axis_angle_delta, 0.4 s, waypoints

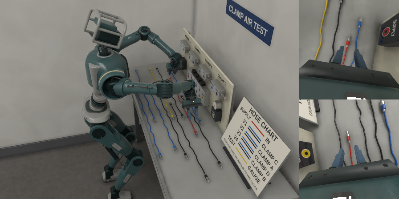R 489 -339 74, -1 -50 -87, -100 0 1, 32. L 523 223 77, 0 51 -86, 100 -2 -1, 32. Base. Camera -54 -1673 1228, 17 80 -58, 97 -23 -4

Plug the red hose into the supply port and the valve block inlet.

right position: -0.1 -5.7 -5.5; rotation: 0.47 -0.44 0.76 0.7
left position: -0.3 2.7 -5.1; rotation: 0.02 0.01 -1.00 1.7
base: 0.0 0.0 0.0
